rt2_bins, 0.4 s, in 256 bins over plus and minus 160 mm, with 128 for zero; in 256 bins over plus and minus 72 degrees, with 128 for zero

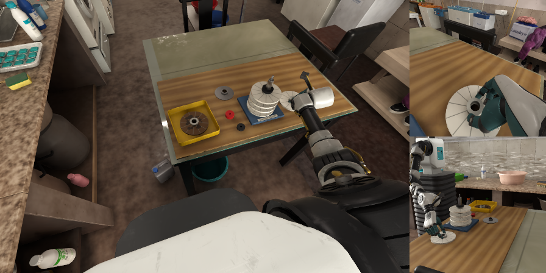R 502 -639 31, 47 17 -87, 34 -94 0, 21, tips 16 21 124, 15 70 125, 7 44 74, -10 40 66, -21 39 59. Base. Camera 69 -27 670, 48 -16 -86, -31 -95 0

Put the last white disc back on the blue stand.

0 129 130 162 128 128 128 243 128 133 127 128 124 128 128 128 125 128 128 126 129 128 126 128 128 128
